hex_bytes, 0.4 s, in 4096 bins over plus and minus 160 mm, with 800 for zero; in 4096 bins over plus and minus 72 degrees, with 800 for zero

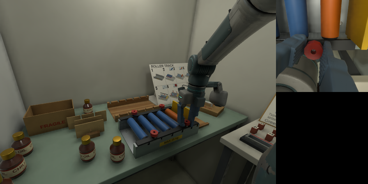R 232 305 457, 0 100 1, 98 0 17, 28. Base. Camera 377, 1 34 94, 100 -3 0

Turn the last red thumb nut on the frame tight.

81280C7FA8077FF75E941800800800
